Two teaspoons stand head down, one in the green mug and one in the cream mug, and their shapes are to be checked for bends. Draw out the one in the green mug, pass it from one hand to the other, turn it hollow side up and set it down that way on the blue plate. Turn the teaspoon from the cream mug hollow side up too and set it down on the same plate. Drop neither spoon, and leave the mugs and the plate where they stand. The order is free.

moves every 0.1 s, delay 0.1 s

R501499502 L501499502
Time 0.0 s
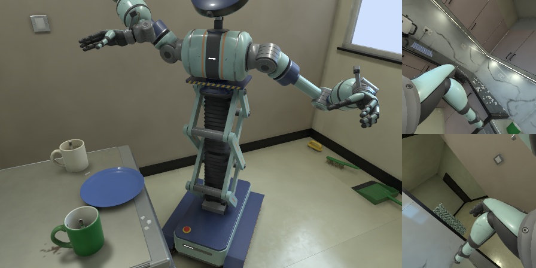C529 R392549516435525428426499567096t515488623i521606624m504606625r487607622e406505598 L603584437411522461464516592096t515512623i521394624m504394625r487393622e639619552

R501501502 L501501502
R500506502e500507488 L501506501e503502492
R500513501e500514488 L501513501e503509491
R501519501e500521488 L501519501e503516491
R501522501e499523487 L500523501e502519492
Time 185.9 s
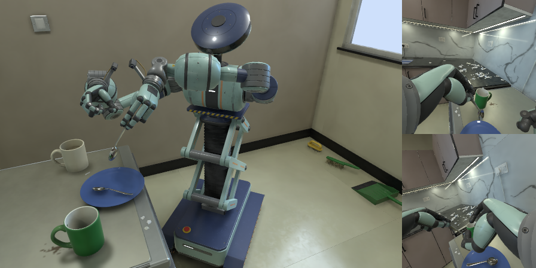C529 R426585441564549440452465420011t518529606i518566607m507543574r490540566e390626550 L442586425444571457461524589000t515457623i523449625m506447625r490457556e542569479

R522511484 L502498514
R515509488499501499500
R508505494
hold
hold
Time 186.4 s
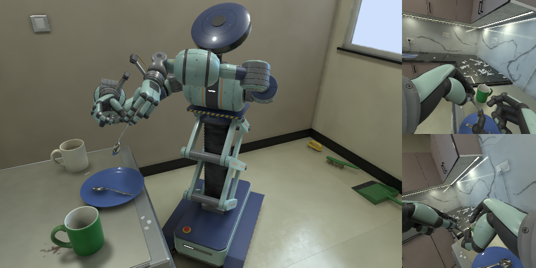C529 R434589434563546437448464422011t518529606i518566607m507543574r490540566e395630544 L443586430444572458458519589000t515457623i523449625m506447625r490457556e541567480

hold
hold
hold
R501499502
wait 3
R503498498498496500500
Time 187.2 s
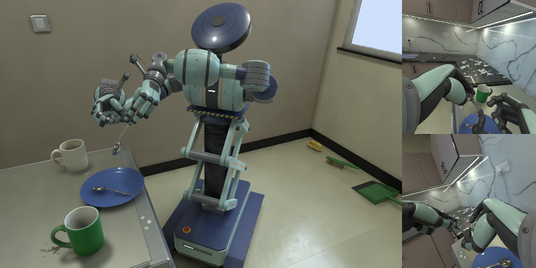C529 R434589434563546437448464422011t518529606i518566607m507543574r490540566e395630544 L443586430444572458458519589000t515457623i523449625m506447625r490457556e541567480

R507498494496493499500
R511501490496493498500
R514504489497495499500
R514506490
R512505492
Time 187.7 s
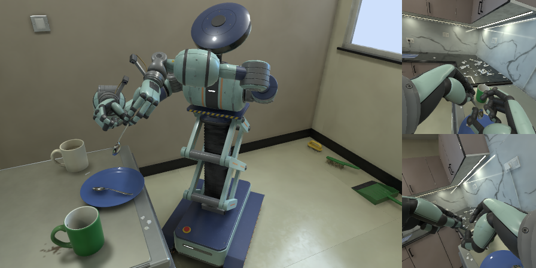C529 R440590429569542441455461420011t518529606i518566607m507543574r490540566e399632541 L443586430444572458458519589000t515457623i523449625m506447625r490457556e541567480

R508503496
hold
R501499502
hold
Rt500501500i500499500
Rt499505500i500496500
hold
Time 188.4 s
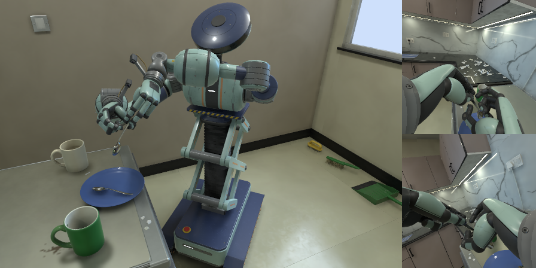C529 R441591427569542441455461420010t518529606i518565607m507543574r490540566e400632540 L443586430444572458458519589000t515457623i523449625m506447625r490457556e541567480

Rt500504500i500496500
Ri500496500
Ri500496500
Rt500502500i500495500
Rt500502500i501495500
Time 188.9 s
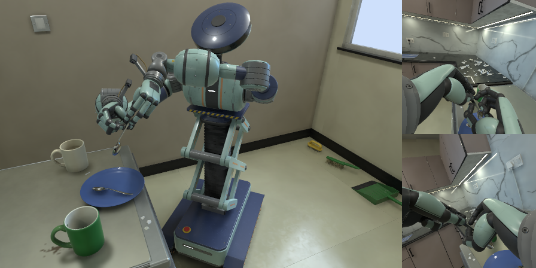C529 R441591427569542441455461420002t518534606i518559608m507543574r490540566e400632540 L443586430444572458458519589000t515457623i523449625m506447625r490457556e541567480

Rt500503500i501495500
Rt500503500i501495500
Rt500503500i499500500
Rt500500499i500498499 Lt501495498i500503499m500502499
Rt501502497i501496497m500500497r500500497
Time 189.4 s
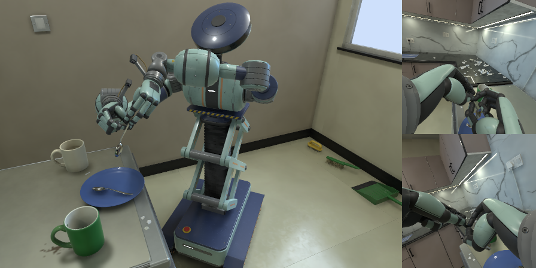C529 R441591427569542441455461420000t517537607i519555608m507543574r490540566e400632540 L443586430444572458458519589000t515457623i523449625m506447625r490457556e541567480

hold
Rt500504498i501496498m500500497r500500497 Lr500500501
R500498503m500500497r500500497
R499497503m500500497
R499498503m500500497r500501497
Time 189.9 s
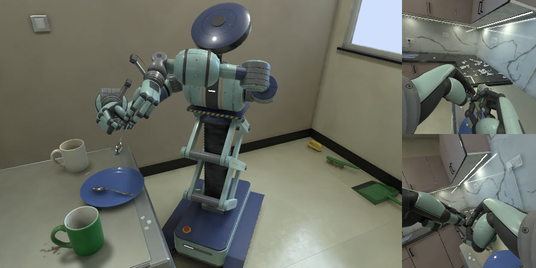C529 R441591428569542441455461420000t518536606i519554608m507543569r490541561e400632540 L443586430444572458458519589000t515457623i524449625m506447625r490457557e542567480

hold
R501499502i500496498m500500497r500501498
Li499504499
Lt500496499i499503499
Rm500501499r500501499 Lt500499500i500501500m500501500
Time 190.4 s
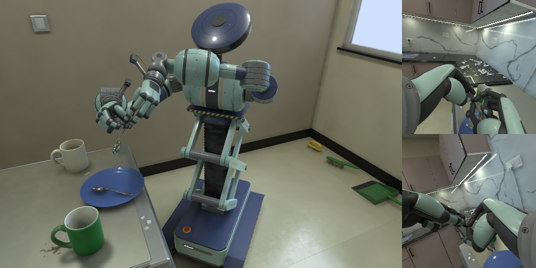C529 R441591428569542441455461420000t517536606i519553608m507543565r490542558e400632540 L443586430444572458458519589000t515457623i524449625m506447625r490457557e541567480

Lt500501500i500499500m500499500
hold
Li500499500m500499500
Lt500501500i500498500m500499500
Lt500503500i500496500m500497500
